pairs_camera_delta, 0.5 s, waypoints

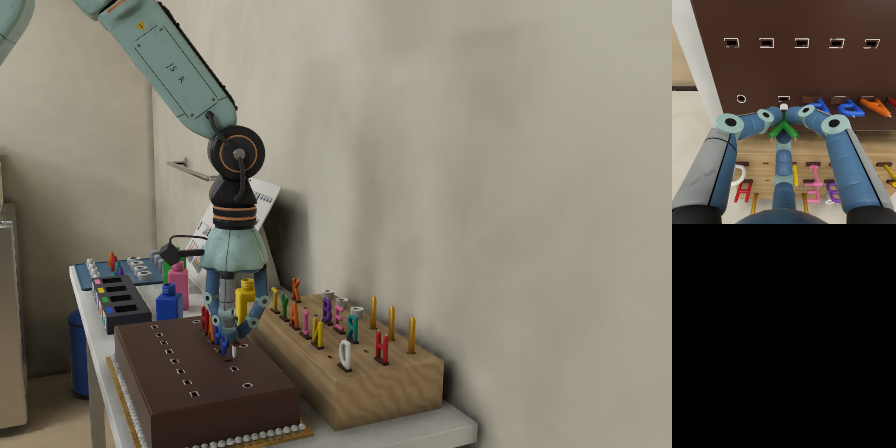R -146 150 913, -4 99 16, 7 -16 98, 5, tips 0 -11 146, 9 5 146, -9 5 146. Base. Camera 433, 2 -98 -17

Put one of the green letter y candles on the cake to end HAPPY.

position x=-1 y=+18 z=+4 rotation rx=-0.5 ry=-0.5 rz=-0.2 grip=-5 thumb thumb_x=+0 thumb_y=+4 thumb_z=-2 index index_x=-6 index_y=-4 index_z=-3 middle middle_x=+5 middle_y=-3 middle_z=-3 | base forward=+0 left=+0 turn_left=+0.0
